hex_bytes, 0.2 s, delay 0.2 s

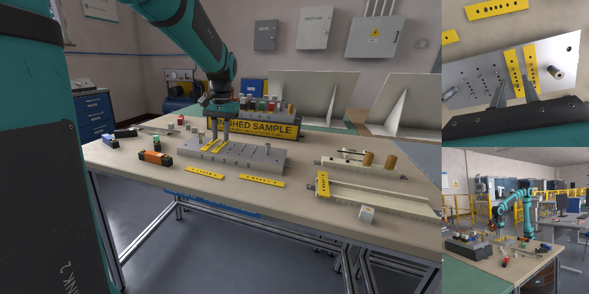R 0 241 650, 0 100 0, -92 0 38, 30. Base. Camera 1107, 0 39 92, 100 -1 0

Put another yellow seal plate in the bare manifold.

92B7C87D88007FCB36BAD800800800
